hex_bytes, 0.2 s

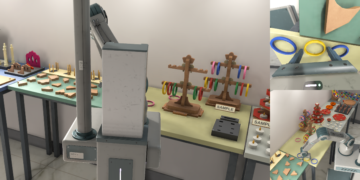R -39 676 1521, 34 94 -4, 12 0 99, 85. Base. Camera 692, 1 36 93, 100 -4 0

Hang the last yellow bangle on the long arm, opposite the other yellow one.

7FA8058097FD814802447800800800
